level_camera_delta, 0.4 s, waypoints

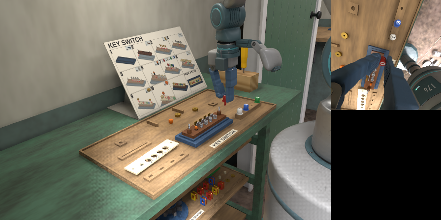R 179 339 853, 3 100 -1, 73 -3 -69, 14. Camera 442, -2 40 92, 100 6 0

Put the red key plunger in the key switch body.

R429493441498499500494
